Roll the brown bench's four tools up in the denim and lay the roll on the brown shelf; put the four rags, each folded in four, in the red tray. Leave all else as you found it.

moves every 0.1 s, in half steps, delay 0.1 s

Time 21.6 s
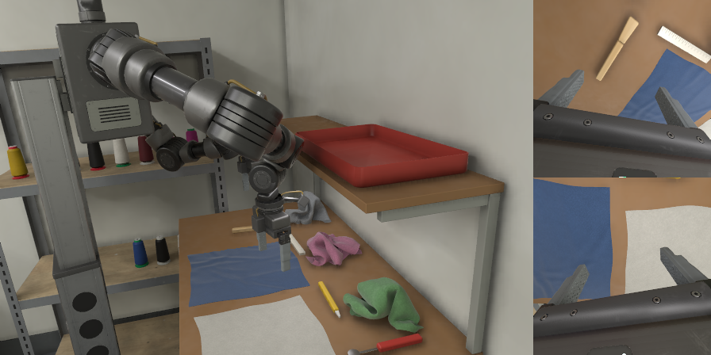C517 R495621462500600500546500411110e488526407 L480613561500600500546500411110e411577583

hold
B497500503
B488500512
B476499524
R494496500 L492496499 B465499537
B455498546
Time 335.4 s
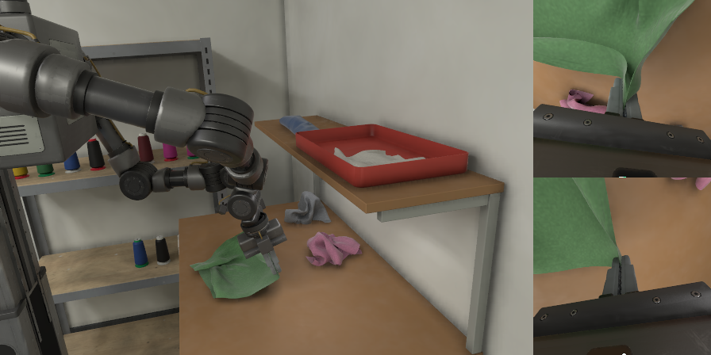C517 R496633468530595509593469519002e477530412 L486634519527596498471510595002e396584532

R520538506 L518540503507506511500
R516536503498500496500e488522523 L514540503507506511500
R512530501e490516521 L510534503505504508500
R506522502 L506524502504504504500
R502512500 L502512502
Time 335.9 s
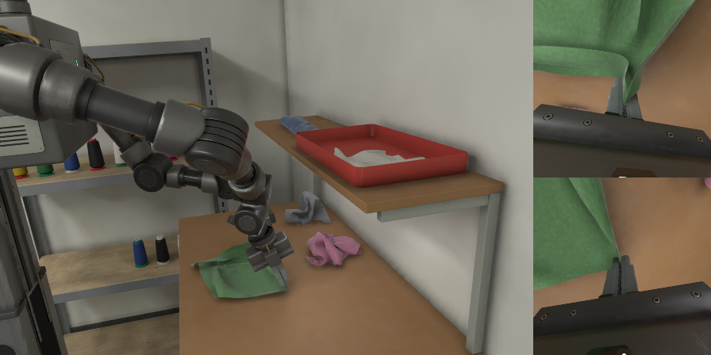C517 R502644469533594508592466520002e474536418 L491645519517598503476501597002e407579534

R500502500500500498500
hold
hold
R502500500 L500502502502500502510
L500502506500498502521
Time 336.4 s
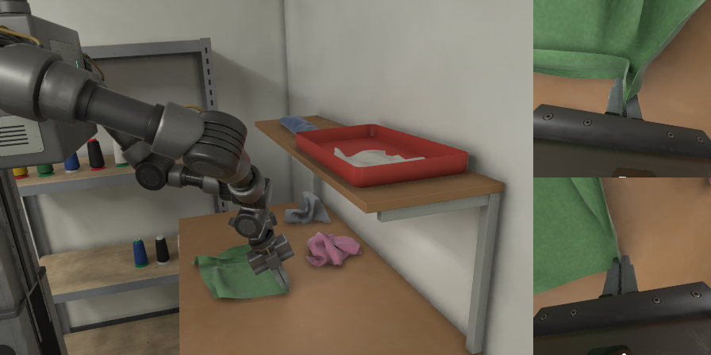C517 R502645469534594508592465520002e473537418 L491647520517598504477500597002e408578534

L497502514500498500500
L494504522500500500516
L494502528
L494500530
L494500528
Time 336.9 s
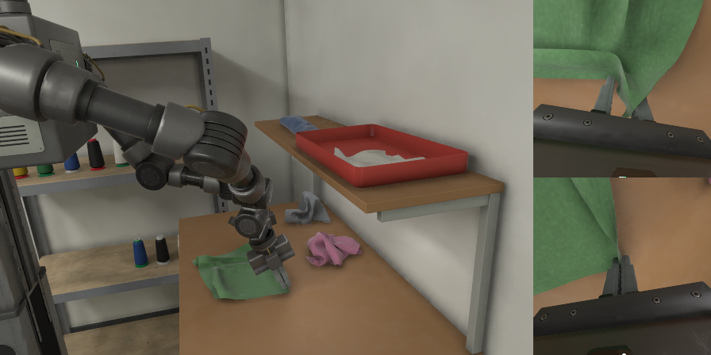C517 R502645469534594508592465520002e473537418 L490647524516599504477500597024e407578536

L494500526e488506505
L494500528
L494500528
L494500530
L492498531500500500504
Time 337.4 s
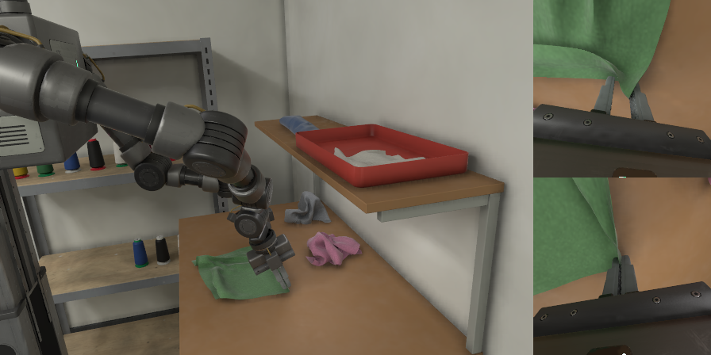C517 R502645469534594508592465520002e473537418 L489647531516599504477500597024e405580539

L494496532
L494494528500500500505
L495490516500498500500
L498488506500494500503
L500484498498486500500
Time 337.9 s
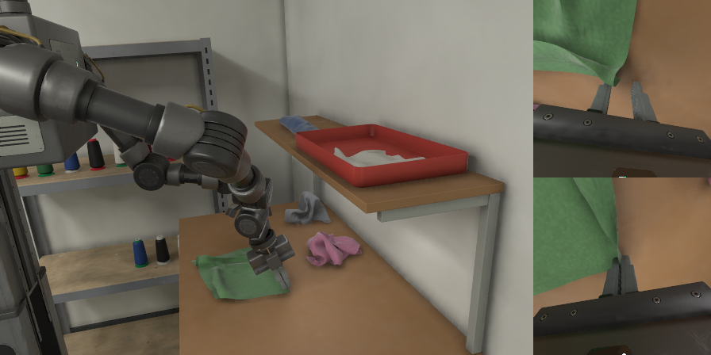C517 R502645469534594508592465520002e473537418 L487647538516599504476500597030e402581541

L500482496496478502504
L498478494494470504500
L499474492494466504500
L501478492496470502500
L501484492498476502500
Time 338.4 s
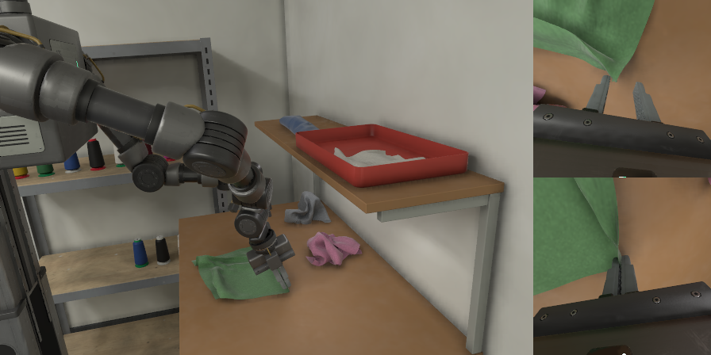C517 R502645469534594508592465520002e473537418 L487641537514599503456504590037e402581538

L500492494498486502500
L500496498
L500500502500500500500
L500500500
hold
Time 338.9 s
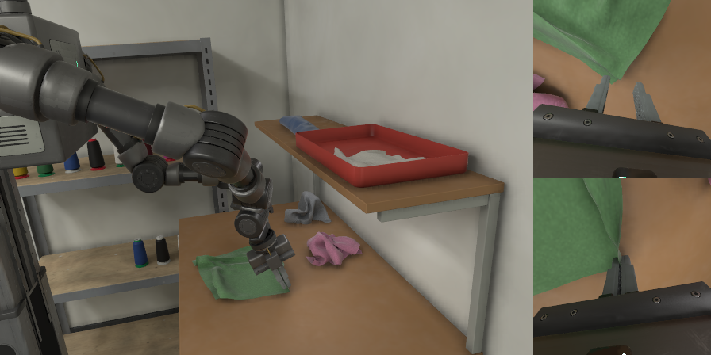C517 R502645469534594508592465520002e473537418 L487639536513599503446505584037e403581537

hold
hold
hold
L502500500498492500500
L504500498498482500503
L506500496496474502500
